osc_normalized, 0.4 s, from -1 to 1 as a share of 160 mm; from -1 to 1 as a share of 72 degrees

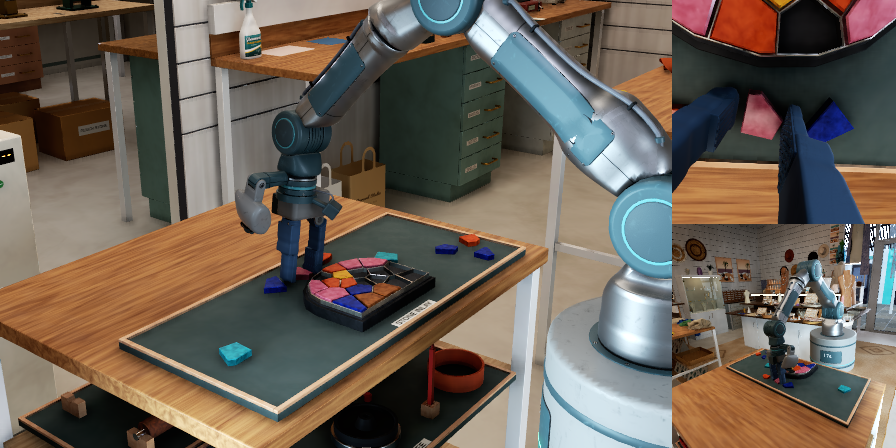R 629 -207 906, 7 10 -99, 47 88 12, 41. Base. Camera 134 1070 1516, 29 -89 -35, -95 -30 -1

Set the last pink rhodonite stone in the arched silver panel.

[-0.004, -0.001, -0.006, 0.002, 0.004, 0.003, 0.54, 0.000, 0.000, 0.000]
